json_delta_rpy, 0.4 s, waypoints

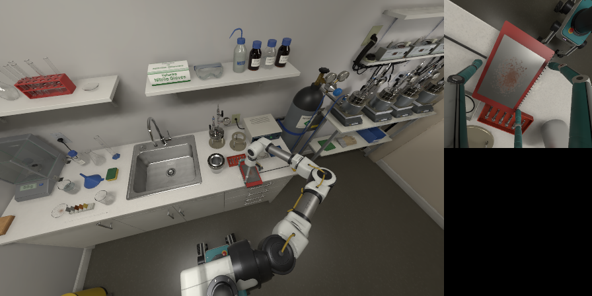R 515 -340 41, 0 1 -100, 2 100 1, 162, tips 0 -96 199, 72 42 200, -72 42 199. Base. Head -14 53. Camera 54 -29 1039, 58 -15 -80, -25 -97 0

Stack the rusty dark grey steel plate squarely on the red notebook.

{"arm": {"position": {"x": 0.1, "y": -2.2, "z": 6.9}, "grip": 0.92, "thumb": {"thumb_x": 0.0, "thumb_y": 3.4, "thumb_z": 0.0}, "index": {"index_x": 0.1, "index_y": 0.0, "index_z": 0.0}, "middle": {"middle_x": -0.4, "middle_y": 0.1, "middle_z": -0.1}}, "base": {"forward": 0.0, "left": -0.1, "turn_left": 0.0}}
